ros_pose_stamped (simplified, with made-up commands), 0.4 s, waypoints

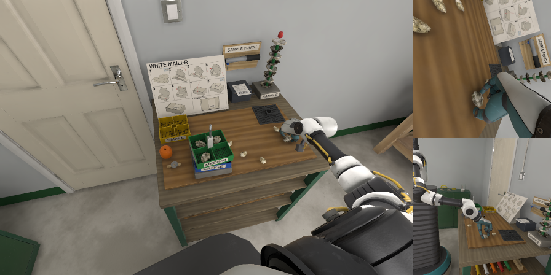R 432 -624 28, 12 -37 -92, 94 35 -2, 22, tips 15 20 124, 15 72 126, 6 43 74, -10 40 66, -22 39 59. Base. Head -24 49. Camera 62 -38 694, 60 -26 -76, -41 -91 0
pose: {position: {x: 0.4325, y: -0.6245, z: 0.0281}, orientation: {x: 0.556, y: 0.807, z: -0.119, w: 0.157}}
gripper: {position: 0.0222}
thumb: {thumb_x: 0.0147, thumb_y: 0.0202, thumb_z: 0.1244}
index: {index_x: 0.0151, index_y: 0.0717, index_z: 0.1258}
middle: {middle_x: 0.0061, middle_y: 0.0431, middle_z: 0.0738}
ring: {ring_x: -0.0097, ring_y: 0.0400, ring_z: 0.0659}
little: {little_x: -0.0215, little_y: 0.0394, little_z: 0.0592}
base: {forward: 0.0000, left: 0.0000, turn_left: 0.000}
head: {pan: -0.419, tilt: 0.854}

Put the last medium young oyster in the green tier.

pose: {position: {x: 0.4326, y: -0.6247, z: 0.0285}, orientation: {x: 0.551, y: 0.811, z: -0.119, w: 0.158}}
gripper: {position: 0.0026}
thumb: {thumb_x: 0.0158, thumb_y: 0.0223, thumb_z: 0.1245}
index: {index_x: 0.0152, index_y: 0.0649, index_z: 0.1250}
middle: {middle_x: 0.0057, middle_y: 0.0434, middle_z: 0.0740}
ring: {ring_x: -0.0098, ring_y: 0.0399, ring_z: 0.0659}
little: {little_x: -0.0216, little_y: 0.0395, little_z: 0.0593}
base: {forward: 0.0003, left: 0.0001, turn_left: 0.000}
